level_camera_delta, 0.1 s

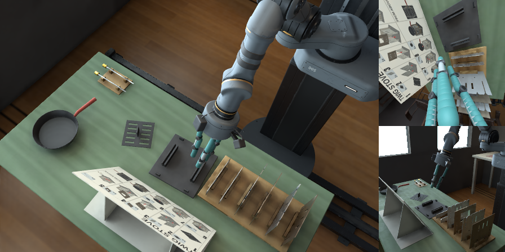R 64 980 436, -27 92 -28, 12 32 94, 32. Base. Camera 1960, 3 87 49, 100 -3 0

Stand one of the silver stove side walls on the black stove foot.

R526506481499485507500
